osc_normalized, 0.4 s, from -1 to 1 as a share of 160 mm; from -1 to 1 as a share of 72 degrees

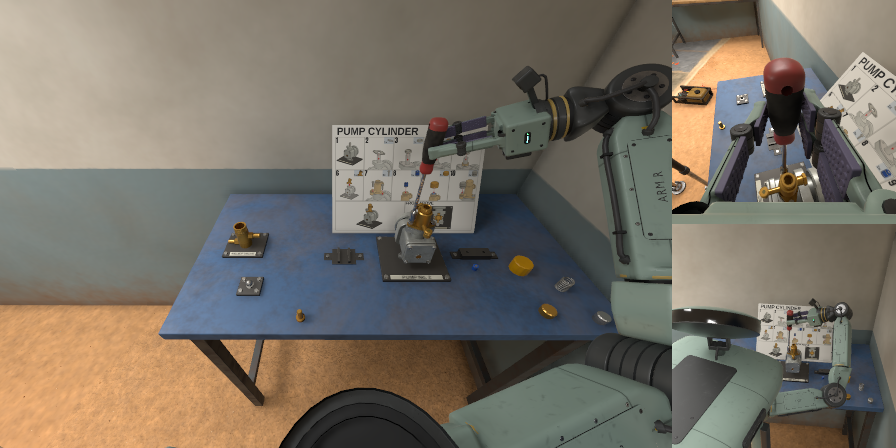R 697 -29 325, -5 93 -38, 100 5 -1, 32. Base. Camera 236 24 532, 70 21 -69, 29 -96 0

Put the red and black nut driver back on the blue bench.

[-0.056, 0.096, 0.233, -0.045, -0.108, 0.035, 0.63, 0.000, 0.000, 0.000]
